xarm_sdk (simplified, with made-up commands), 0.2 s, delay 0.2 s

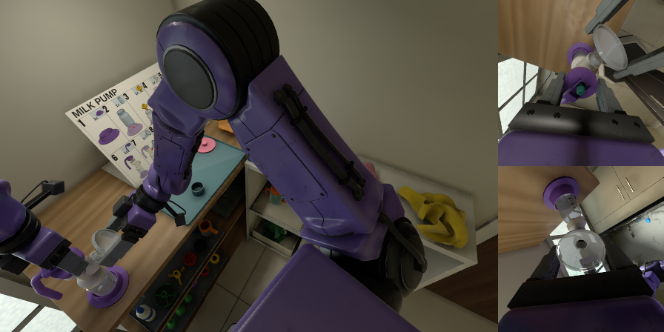R 462 11 908, 11 85 -51, -91 30 30, 79. L 471 82 937, 0 0 -100, -91 -41 0, 58. Base. Camera 101 -59 1402, 45 -47 -76, -72 -69 0
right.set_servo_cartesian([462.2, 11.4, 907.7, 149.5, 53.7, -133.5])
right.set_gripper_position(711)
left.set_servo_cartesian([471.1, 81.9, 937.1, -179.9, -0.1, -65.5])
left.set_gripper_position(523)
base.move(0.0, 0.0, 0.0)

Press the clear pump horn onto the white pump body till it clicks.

right.set_servo_cartesian([464.4, 25.8, 899.7, 149.4, 53.3, -133.4])
right.set_gripper_position(594)
left.set_servo_cartesian([470.5, 81.5, 934.0, -179.9, -0.2, -66.1])
left.set_gripper_position(411)
